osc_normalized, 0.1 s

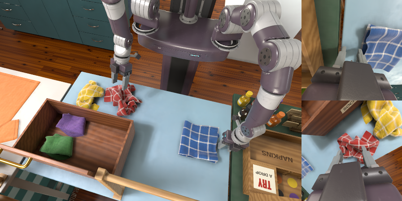R 317 -246 957, 33 -8 -94, -42 -91 -7, 60. L 437 307 823, 1 -10 -99, 0 -99 10, 36. Base. Camera 810 39 1657, -53 -14 -84, -27 96 1

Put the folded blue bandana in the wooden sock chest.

[0.000, 0.000, 0.000, 0.000, 0.000, 0.000, -0.28, -0.003, 0.018, 0.055, 0.000, 0.000, 0.000, 0.24, 0.000, 0.000, 0.000]
